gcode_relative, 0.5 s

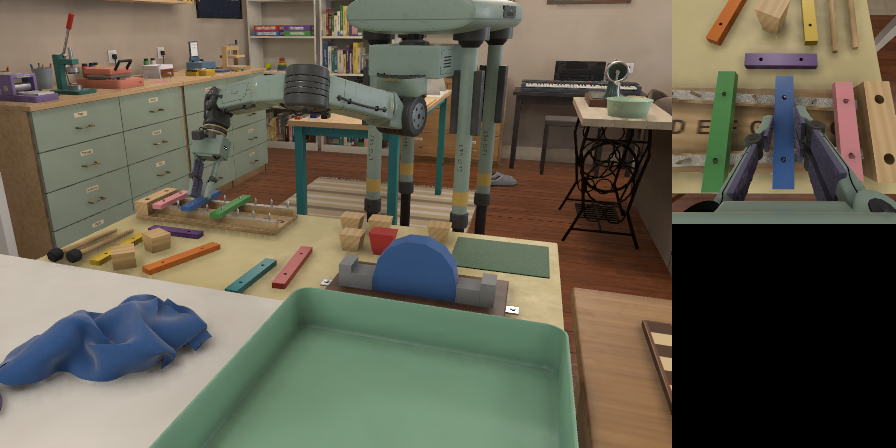R 596 -382 70, 52 11 -85, 21 -98 0, 25. Base. Camera 1585 623 471, -80 -49 -34, -52 86 0

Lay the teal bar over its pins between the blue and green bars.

G91 G1 X0.6 Y0.8 Z7.9 A0.0 B0.0 C0.0 S40.4
